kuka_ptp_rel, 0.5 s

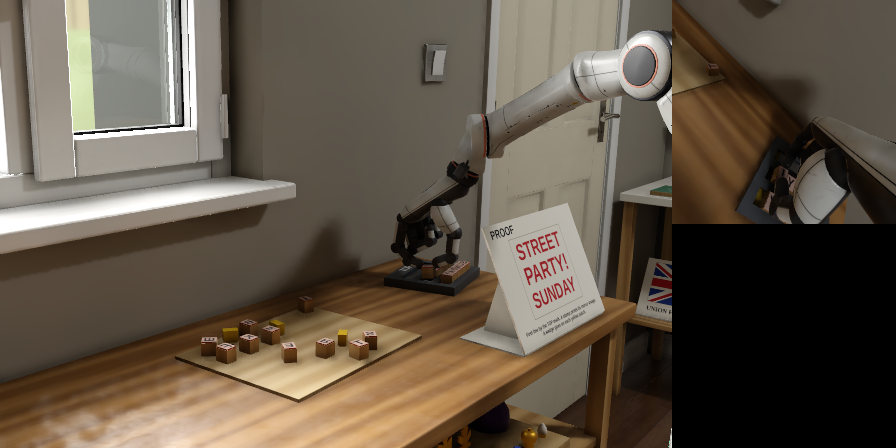R joints 35 35 80 11 50 -60, 670 -329 787, -14 3 -99, 99 -3 -14, 7, tips 25 46 155, 26 86 156, 9 64 89, -15 61 80, -31 59 72. Torso joints 349. Base. Camera 179 1162 1218, 42 -88 -21, -90 -43 1

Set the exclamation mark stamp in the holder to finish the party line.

PTP_REL {A1 1.64, A2 -2.17, A3 6.18, A4 12.75, A5 -7.30, A6 -8.84}
GRIP(0.0)
SET_thumb({thumb_x 0.9, thumb_y 0.1, thumb_z -0.7})
